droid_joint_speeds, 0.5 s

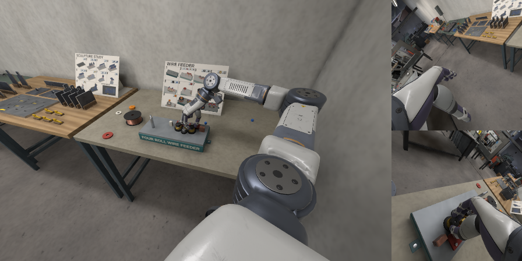R joints 88 95 -88 94 121 -68 -59, 431 -501 87, 0 0 -100, 63 78 0, 18, tips 15 30 124, 24 63 125, 6 63 125, -10 40 61, -21 40 55. L joints 154 38 -110 51 108 -100 11, 515 367 574, 0 0 -100, -100 0 0, 96, tips 15 12 123, 21 -106 124, 4 -106 125, -13 -107 122, -28 -104 102. Torso joints 634. Base. Head -54 40. Camera 100 -69 506, 45 -63 -64, -81 -58 0

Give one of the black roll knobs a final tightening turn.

[-0.03, 0.23, 0.02, 0.48, -0.80, 0.46, 1.56, 0.97, 0.000, 0.002, -0.002, 0.000, 0.001, -0.002, 0.000, 0.000, 0.000, 0.000, 0.002, -0.009, -0.001, 0.003, -0.006, 0.00, -0.01, 0.00, -0.02, 0.00, 0.00, -0.01, 0.00, 0.000, 0.000, 0.000, 0.000, 0.000, 0.000, 0.000, 0.000, 0.000, 0.000, 0.000, 0.000, 0.000, 0.000, 0.000, -0.003, 0.000, 0.000, 0.000, 0.00, 0.00]
